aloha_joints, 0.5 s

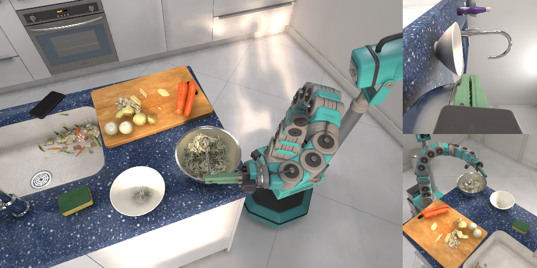R joints -55 1 -3 25 -83 24 21, 559 231 980, 94 -33 -6, 1 -16 99, 1. Torso joints 210. Camera 711 583 1695, -21 -57 -79, -94 35 0
[-0.957, 0.017, -0.060, 0.437, -1.453, 0.422, 0.371, 0.02, 0.210]

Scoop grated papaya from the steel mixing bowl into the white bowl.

[-0.962, 0.031, -0.075, 0.444, -1.496, 0.430, 0.146, 0.00, 0.210]
